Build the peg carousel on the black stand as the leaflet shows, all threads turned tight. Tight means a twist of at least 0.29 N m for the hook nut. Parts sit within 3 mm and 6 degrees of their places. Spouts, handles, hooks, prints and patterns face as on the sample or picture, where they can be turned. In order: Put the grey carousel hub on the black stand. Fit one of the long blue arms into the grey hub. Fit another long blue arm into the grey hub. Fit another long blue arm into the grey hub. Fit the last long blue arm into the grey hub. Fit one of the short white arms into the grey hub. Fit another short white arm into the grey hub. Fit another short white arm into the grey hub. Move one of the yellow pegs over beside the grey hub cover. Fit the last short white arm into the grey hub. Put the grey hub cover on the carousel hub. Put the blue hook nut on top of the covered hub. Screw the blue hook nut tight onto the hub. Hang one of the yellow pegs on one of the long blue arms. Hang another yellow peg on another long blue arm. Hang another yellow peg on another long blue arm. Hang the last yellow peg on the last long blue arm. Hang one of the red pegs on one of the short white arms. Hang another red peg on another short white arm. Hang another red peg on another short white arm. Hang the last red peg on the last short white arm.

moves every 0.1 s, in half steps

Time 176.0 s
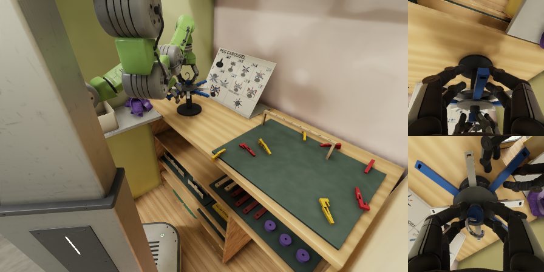C537 R480597500500600500400500493028t519478647i518522646m482522646r482478646e468549425 L465610480527590534422500562038t518527647i518473647m482473647r482527647e396572405

R499496496500392500500
R498498497500392500500
R498498497500392500500
R498498497500392500500
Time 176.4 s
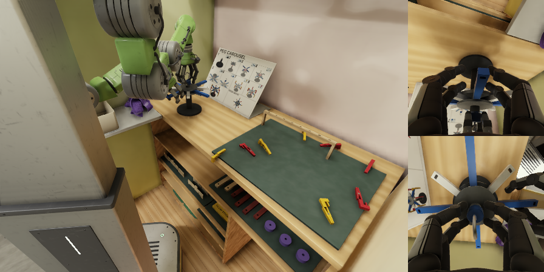C537 R480597500500600500437500422028t519478647i518522646m482522646r482478646e468545424 L465610480527590534422500562038t518527647i518473647m482473647r482527647e396572405

R499498498502392499500e500496500
R499498498502394499500
R498498497500394500500e502498503
R498496497500392500500e501502504
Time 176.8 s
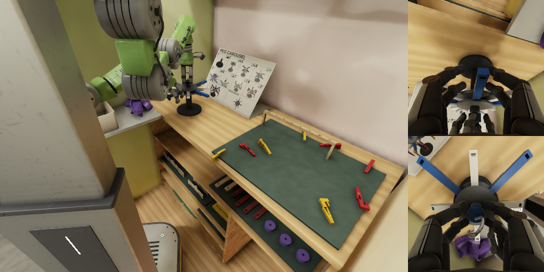C537 R480597500500600500513500401028t519478647i518522646m482522646r482478646e468544424 L465610480527590534422500562038t518527647i518473647m482473647r482527647e396573405

R499498498500392500500e500506503 Le500494500
R499498498500396500500
R499498498500410500500e502498503
R499498496500432500500e501506504
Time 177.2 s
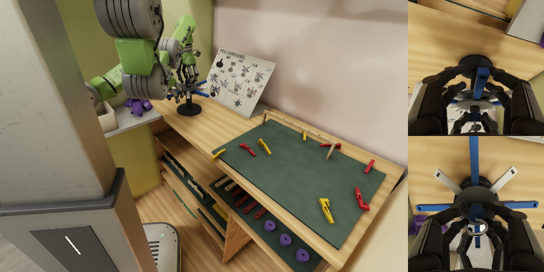C537 R480597500499600500578500437028t519478647i518522646m482522646r482478646e468544424 L465610480527590534422500562038t518527647i518473647m482473647r482527647e396573405

R498498497500462500500
hold
R498498497500498500500
hold
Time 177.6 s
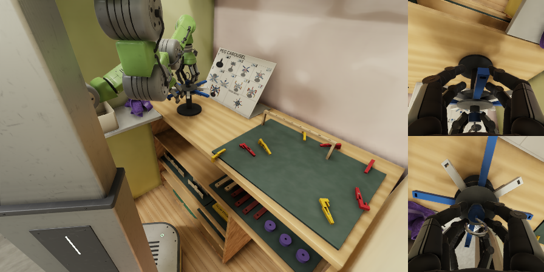C537 R480597499499600500588500452028t519478647i518522646m482522646r482478646e468544424 L465610480527590534422500562038t518527647i518473647m482473647r482527647e396573405

hold
R499496498t500503500i500498500m500498500r500502500
R499494498t500506500i500495500m500495500r500504500
R499496498502504499500r500504500
R498498497502508499500t500506500i500495500m500495500r500504500
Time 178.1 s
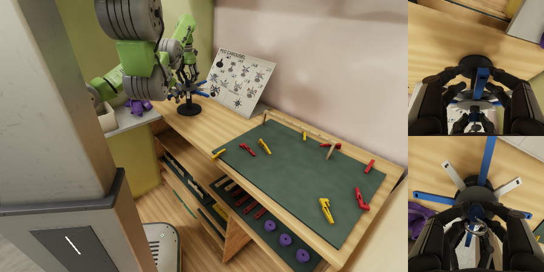C537 R481596500500600500587500451020t519483647i518519646m482519647r482481646e468544424 L465610480527590534422500562038t518527647i518473647m482473647r482527647e396573405

R498500497500518500500t500506500i500495500m500495500r500504500
R498500497500532500500t500505500i500495500m500495500r500504500
R499502498500562500500t500501500i500495500m500495500r500504500
R499504498500592500500i500495500m500495500r500504500
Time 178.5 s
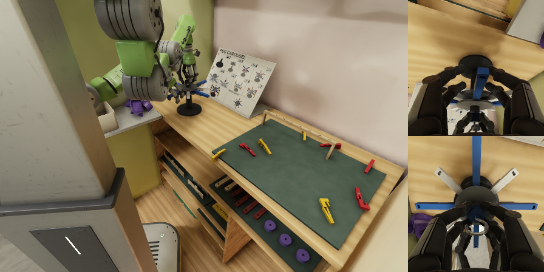C537 R480597500500600500570500429010t519487647i518513646m482514647r482485646e468546424 L465610480527590534422500562038t518527647i518473647m482473647r482527647e396573405

R498502497500606500500r500504500
R496500498500606500500t500505498i500497498m500495498r500504498
R496502498500608500500t500511495i500488494m500487493r500513494
R497502500500608500500t500517492i500480489m500478488r500521489
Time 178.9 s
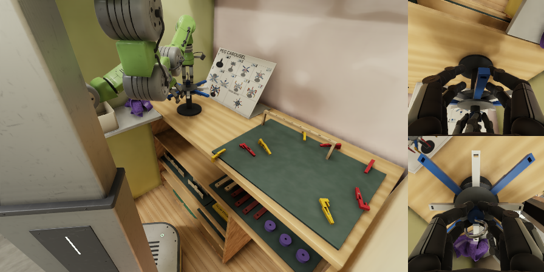C537 R481597500500600500497500400003t519490646i518510645m482511646r482487646e468551425 L465610480527590534422500562038t518527647i518473647m482473647r482527647e396573405

R497500500500608500500t500515493i500479489m500477488r500523488
R497498500500606500500i500480490m500479489r500522489
R499496498500606500500
R499496498502608499500t499512494m500481490r500519491
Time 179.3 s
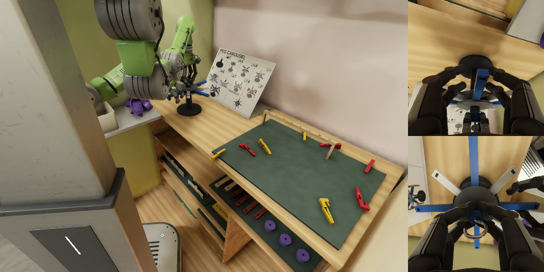C537 R481598500500600500425500433000t520494644i518507644m482508644r482491644e468556426 L465610480527590534422500562038t518527647i518473647m482473647r482527647e396573405

R499496498502608499500e501510504
R499496498500608500500
R500496497500608500500e501504504
R500496497503608500500e502498503
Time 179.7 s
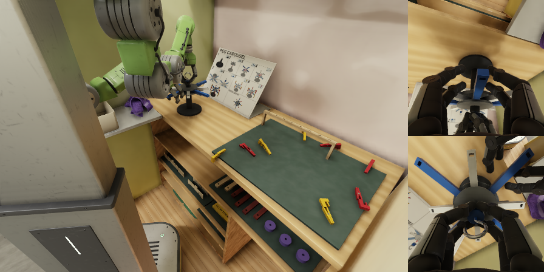C537 R481598500501600500400501509000t520494644i518508644m482508644r482492644e468558427 L465610480527590534422500562038t518527647i518473647m482473647r482527647e396573405

R500496497502608499500e502496503
R500496497500608500500e504498505
R498498497501608502500e502500503
R498498497500608500500e502498503
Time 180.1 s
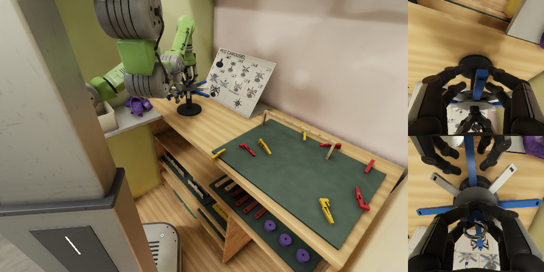C537 R481598500500600500438500579000t520494644i518507644m482508644r482492644e468558427 L465610480527590534422500562038t518527647i518473647m482473647r482527647e396573405

R499496496500608500500e502498503
R499496496502608499500e502500503
R498496497502608499500e501502502
R498498497500608500500e502498503
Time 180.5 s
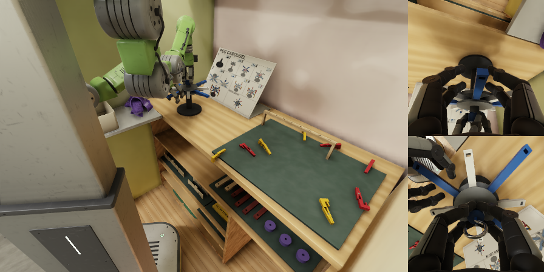C537 R481598500500600500515500599000t520494644i518508644m482508644r482492644e468558427 L465610480527590534422500562038t518527647i518473647m482473647r482527647e396573405

R499498496500608500500
R499496496500604500500
R498496497500590500500
R498498497500568500500
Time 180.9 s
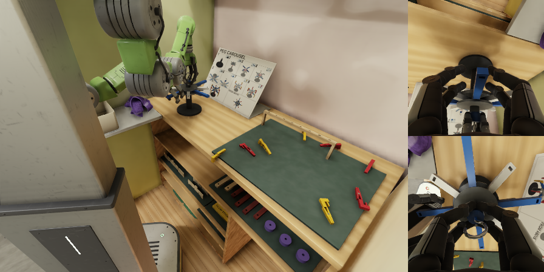C537 R481598500500600499579501561000t520494644i518507644m482508644r482492644e469560428 L465610480527590534422500562038t518527647i518473647m482473647r482527647e396573405

R498496497502538499500t499510496i500484493m500484493r500515493
Rt499507497i500488495m500487495r500512495
Rt499508497i500487495
Ri500487495
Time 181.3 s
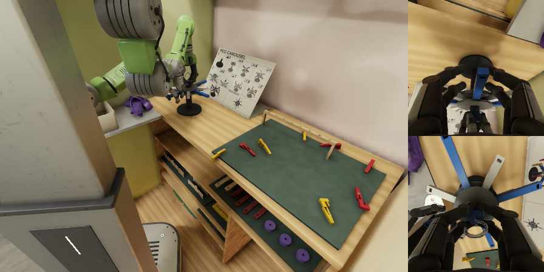C537 R481598500500600500588500547000t520494645i518508645m482508645r482491645e469561428 L465610480527590534422500562038t518527647i518473647m482473647r482527647e396573405

R498498497t499507497i500488495m500488494r500511495
Rt499502498i500494497m500494496r500506497
Rt499492500i500505500m500505499r500495500
Rt499486501i500513501m500513501r500488501
Rt499485502i500514502m500514502r500487502
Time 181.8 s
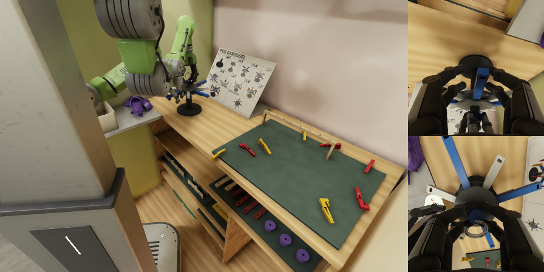C537 R481598500500600500588500547014t519484646i518514645m482514645r482485645e469561428 L465610480527590534422500562038t518527647i518473647m482473647r482527647e396573405

Rt499488502i500514502m500514502r500487502
Rt500496501i500507501m500506501r500495501
Ri500502500m500501500r500499500
Ri500499500
R498496497t500501500r500501500
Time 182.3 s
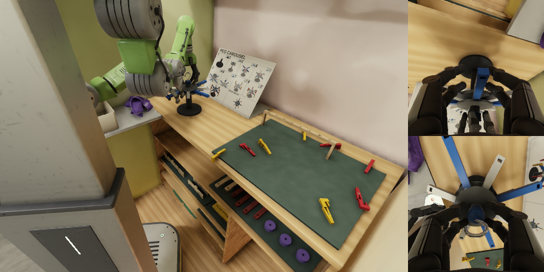C537 R481598500500600500588500547030t519477647i518523647m482523647r482477647e469561428 L465610480527590534422500562038t518527647i518473647m482473647r482527647e396573405

R498496497500496500500
R496494498500484500500
R496494498500468500500e500482500 Le501500502
R498494497500436500500
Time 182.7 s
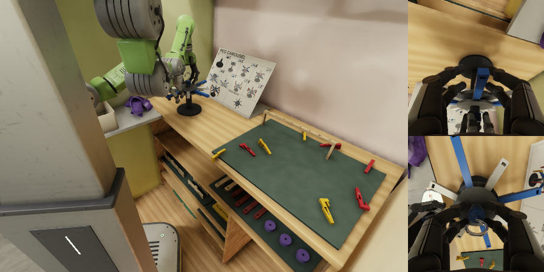C537 R480597500500600500581500558028t519478647i518522646m482522647r482478647e469559427 L465610480527590534422500562038t518527647i518473647m482473647r482527647e396573405

R498496497500408500500
R499498498499396498500
R499496498499394498500
R498498497500392500500
